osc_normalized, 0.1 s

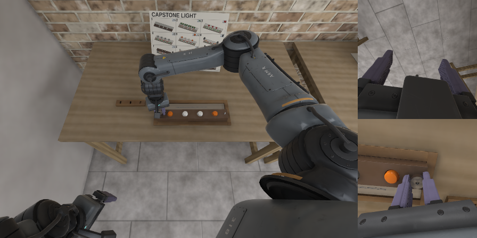R 506 -290 895, -1 0 -100, 58 81 -1, 24. L 340 120 1077, 0 0 -100, 20 -98 0, 94. Base. Head -52 63. Camera 199 -50 1567, 28 -36 -89, -79 -62 0

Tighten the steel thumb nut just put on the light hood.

[0.000, 0.000, 0.000, -0.005, -0.004, 0.021, 0.17, 0.000, 0.000, 0.000, 0.000, 0.000, 0.000, -1.00, 0.000, 0.000, 0.000, 0.000, 0.000]
